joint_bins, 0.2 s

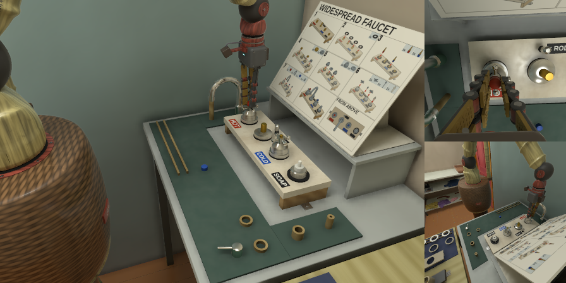R joints -30 31 30 73 0 45 17, 608 337 129, 3 1 -100, 24 -97 0, 17. Torso joints 254. Camera 398 -597 599, 8 83 -55, 100 -10 -1

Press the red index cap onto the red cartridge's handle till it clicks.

128 126 126 128 128 131 128 57 128
